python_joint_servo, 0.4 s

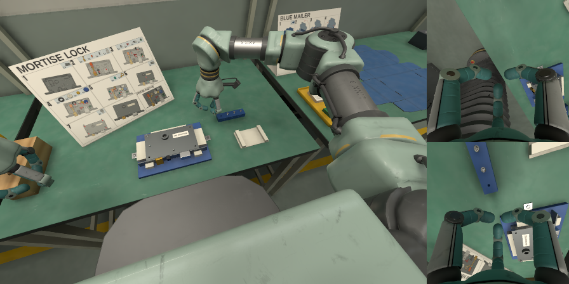R joints 91 29 -96 87 -121 102 71, 550 -147 77, 0 0 -100, -71 70 0, 15, tips 0 -15 132, 13 8 132, -14 8 133. L joints 98 71 -83 131 -121 122 21, 347 328 170, 0 0 -100, 100 4 0, 25, tips 0 21 132, 18 -10 133, -18 -10 133. Torso joints 313. Base. Camera 95 -20 537, 54 -17 -82, -29 -96 0
right.servo_j([1.590, 0.508, -1.674, 1.526, -2.107, 1.776, 1.248])
right.gripper.move(0.015)
right.move_thumb(0.000, -0.015, 0.132)
right.move_index(0.013, 0.008, 0.132)
right.move_middle(-0.014, 0.008, 0.133)
left.servo_j([1.703, 1.243, -1.454, 2.290, -2.114, 2.131, 0.367])
left.gripper.move(0.025)
left.move_thumb(0.000, 0.021, 0.132)
left.move_index(0.018, -0.010, 0.133)
left.move_middle(-0.018, -0.010, 0.133)
torso.move(0.313)
base.move(0.000, 0.000, 0.000)

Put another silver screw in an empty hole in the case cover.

right.servo_j([1.543, 0.644, -1.731, 1.490, -2.083, 1.662, 0.877])
right.move_thumb(0.000, -0.016, 0.133)
right.move_index(0.013, 0.008, 0.133)
left.servo_j([1.702, 1.243, -1.455, 2.288, -2.115, 2.131, 0.365])
left.move_middle(-0.017, -0.009, 0.133)
